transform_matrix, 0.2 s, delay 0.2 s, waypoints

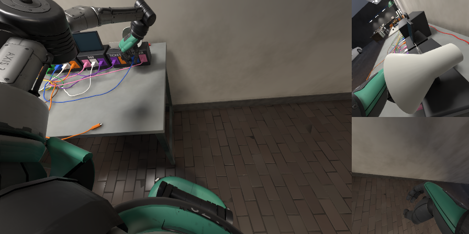R 390 -386 361, 1 1 -100, 96 -27 1, 24, tips 15 27 124, 24 66 125, 6 66 125, -10 40 66, -21 39 59. L 606 461 54, 5 11 -99, 48 -87 -7, 8, tips 7 -36 122, 23 -59 125, 5 -60 126, -10 -43 56, -22 -42 51. Base. Head 21 46. Camera 159 29 384, 48 25 -84, 35 -93 -8
right matrix: 0.268 0.963 0.010 0.390 0.963 -0.268 0.011 -0.386 0.014 0.007 -1.000 0.361; gripper: 0.024; thumb: 0.015 0.027 0.124; index: 0.024 0.066 0.125; middle: 0.006 0.066 0.125; ring: -0.010 0.040 0.066; little: -0.021 0.039 0.059
left matrix: 0.873 0.485 0.049 0.606 0.477 -0.872 0.111 0.461 0.097 -0.073 -0.993 0.054; gripper: 0.008; thumb: 0.007 -0.036 0.122; index: 0.023 -0.059 0.125; middle: 0.005 -0.060 0.126; ring: -0.010 -0.043 0.056; little: -0.022 -0.042 0.051
base: 0.000 0.000 0.000
head: 0.371 0.801

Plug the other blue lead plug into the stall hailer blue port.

right matrix: 0.271 0.963 0.005 0.394 0.963 -0.271 0.013 -0.385 0.014 0.001 -1.000 0.360
left matrix: 0.876 0.478 0.068 0.622 0.470 -0.876 0.111 0.460 0.113 -0.065 -0.992 0.054; gripper: 0.000; thumb: 0.018 -0.058 0.114; index: 0.022 -0.047 0.120; middle: 0.005 -0.043 0.119; ring: -0.010 -0.042 0.056; little: -0.021 -0.041 0.051
head: 0.369 0.801
